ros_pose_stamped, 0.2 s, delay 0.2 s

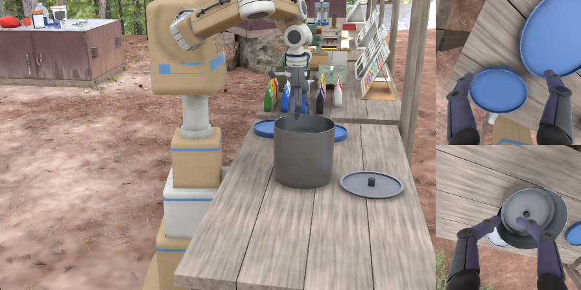R 345 -316 250, 0 0 -100, -8 100 0, 27, tips 0 -22 146, 0 21 146. L 418 231 81, 0 0 -100, 50 -87 0, 126, tips 0 73 146, 0 -72 147. Base. Camera 194 -1805 722, -6 93 -36, 100 5 -3
right_pose: {position: {x: 0.3447, y: -0.3159, z: 0.2503}, orientation: {x: 0.039, y: -0.999, z: -0.001, w: 0.001}}
right_gripper: {position: 0.0267}
right_thumb: {thumb_x: 0.0000, thumb_y: -0.0220, thumb_z: 0.1457}
right_index: {index_x: 0.0000, index_y: 0.0213, index_z: 0.1464}
left_pose: {position: {x: 0.4179, y: 0.2309, z: 0.0807}, orientation: {x: -0.966, y: -0.259, z: 0.002, w: 0.001}}
left_gripper: {position: 0.1261}
left_thumb: {thumb_x: 0.0000, thumb_y: 0.0729, thumb_z: 0.1460}
left_index: {index_x: 0.0000, index_y: -0.0720, index_z: 0.1465}
base: {forward: 0.0000, left: 0.0000, turn_left: 0.000}

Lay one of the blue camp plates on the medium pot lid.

right_pose: {position: {x: 0.3450, y: -0.3156, z: 0.2504}, orientation: {x: 0.039, y: -0.999, z: 0.000, w: 0.001}}
right_gripper: {position: 0.0269}
right_thumb: {thumb_x: 0.0000, thumb_y: -0.0221, thumb_z: 0.1456}
right_index: {index_x: 0.0000, index_y: 0.0206, index_z: 0.1462}
left_pose: {position: {x: 0.4181, y: 0.2312, z: 0.0806}, orientation: {x: -0.966, y: -0.259, z: 0.002, w: 0.001}}
left_thumb: {thumb_x: 0.0000, thumb_y: 0.0720, thumb_z: 0.1459}
left_index: {index_x: 0.0000, index_y: -0.0722, index_z: 0.1460}
base: {forward: 0.0227, left: 0.0101, turn_left: -0.161}
